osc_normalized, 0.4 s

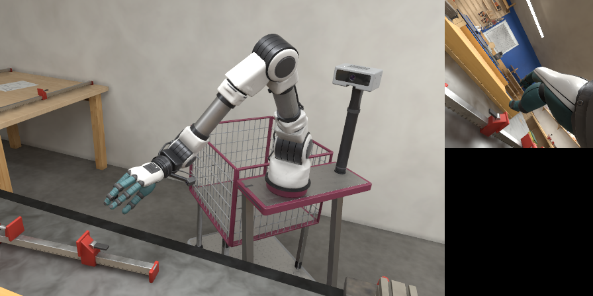R 435 -748 154, 14 -72 -68, 60 -49 64, 54, tips 24 37 125, 21 106 124, 4 106 125, -12 50 118. Camera 1209 -862 667, -82 41 -41, 42 90 6

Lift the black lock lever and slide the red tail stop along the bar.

[-0.060, -0.186, -0.115, -0.083, 0.099, 0.133, -0.13, 0.000, 0.000, 0.000, 0.000, 0.000, 0.000, 0.000, 0.000, 0.000, 0.000, 0.000, 0.000]
